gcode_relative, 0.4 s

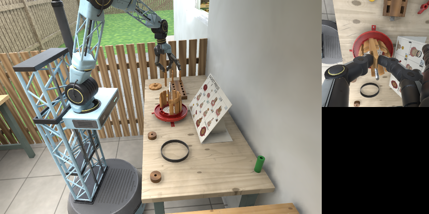R 485 376 321, 9 2 -100, 98 17 9, 3, tips 0 -14 176, 30 100 175, 0 12 178, -30 94 176. Base. Camera 641 -891 829, -14 83 -54, 99 12 -6

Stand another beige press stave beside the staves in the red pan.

G91 G1 X-20.0 Y-69.9 Z9.7 A0.0 B0.0 C0.0 S0.0
